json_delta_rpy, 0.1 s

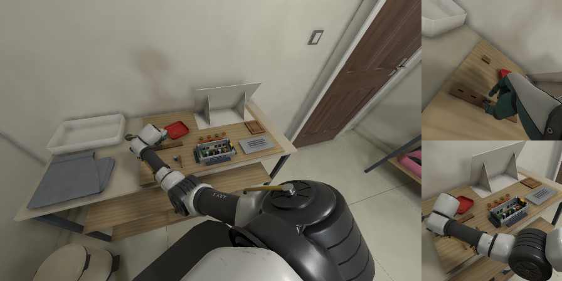R 665 -173 50, 6 -3 -100, 87 -48 6, 9, tips 15 30 125, 15 64 126, 6 44 74, -10 40 66, -22 39 60. Base. Head -39 45. Camera 70 -53 658, 52 -44 -73, -63 -78 2

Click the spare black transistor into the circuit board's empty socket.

{"arm": {"position": {"x": -0.1, "y": 0.1, "z": -0.9}, "grip": 0.10}}
